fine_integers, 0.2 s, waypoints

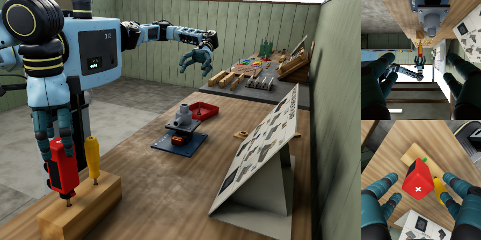R 372 -442 1077, 0 5 -100, -70 72 3, 68, tips 19 -43 132, 19 42 131, -19 41 131, -19 -42 131. L 382 234 1097, 0 -91 -42, 100 -1 1, 80, tips 19 48 131, 19 -48 131, -19 -48 131, -19 47 131. Base. Camera 761 -772 1326, -36 85 -39, 91 41 5
37172,-44208,107719,-11757,28895,670,6814,1906,-4273,13151,1857,4161,13111,-1857,4149,13139,-1857,-4180,13105,38216,23404,109733,15301,15107,-9697,7988,1863,4808,13112,1857,-4800,13135,-1857,-4796,13112,-1857,4742,13141,0,0,0

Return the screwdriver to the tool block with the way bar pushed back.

33827,-41659,112777,-11929,28996,583,7436,1902,-4557,13133,1857,4533,13091,-1857,4534,13118,-1857,-4557,13086,38218,23388,109743,15248,15158,-9705,7921,1861,4836,13189,1857,-4801,13139,-1857,-4781,13086,-1857,4768,13139,47,-14,0
